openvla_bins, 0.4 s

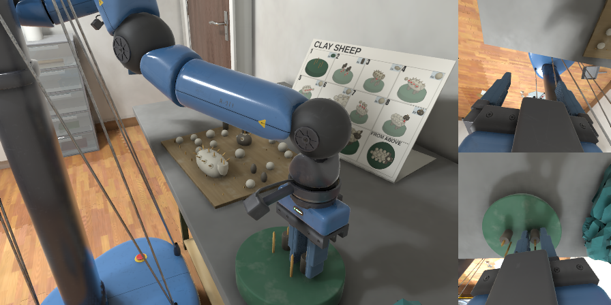R 119 167 523, 3 88 47, 54 38 -75, 25. L -317 -276 1088, -3 89 45, 39 42 -82, 94. Base. Camera 454, -4 -88 -47

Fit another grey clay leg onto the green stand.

124 87 131 128 127 128 80 128 128 128 128 128 128 255 128 128 128
